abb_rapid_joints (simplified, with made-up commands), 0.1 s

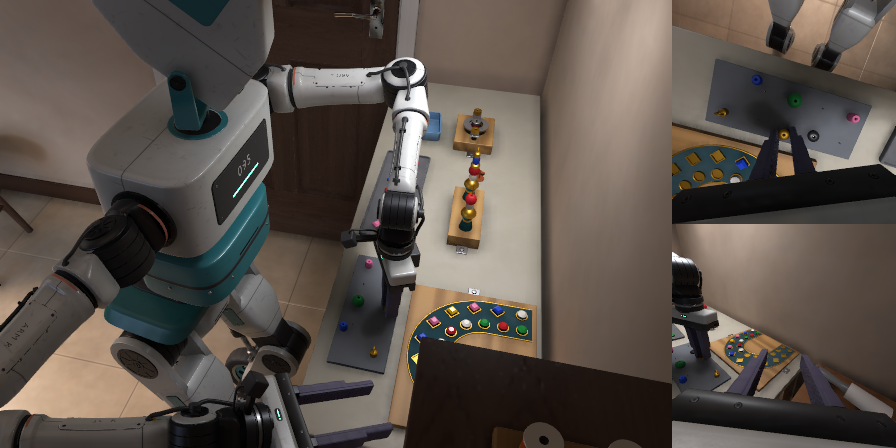R joints 110 101 -117 123 -50 22 -50, 483 -289 180, 73 61 -31, 64 -76 0, 60. L joints 99 16 -105 97 97 -77 111, 425 22 22, 0 0 -100, -52 86 0, 20. Torso joints 320. Base. Camera 590 -728 990, -25 67 -70, 94 35 0
T_ROB_R: MoveAbsJ [110.2,101.1,-116.6,123.5,-49.6,21.8,-50.3], v10, fine, tool0;
T_ROB_R: g_MoveTo 60.1;
T_ROB_L: MoveAbsJ [99.0,15.6,-104.7,97.0,97.1,-76.9,110.6], v10, fine, tool0;
T_ROB_L: g_MoveTo 20.1;
Set_torso [319.6];
Set_base [0.0,0.0,0.0];

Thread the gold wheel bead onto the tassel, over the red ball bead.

T_ROB_L: MoveAbsJ [99.5,15.7,-104.2,97.1,97.6,-77.5,110.5], v20, fine, tool0;
T_ROB_L: g_MoveTo 16.7;
Set_base [-0.2,0.0,0.0];
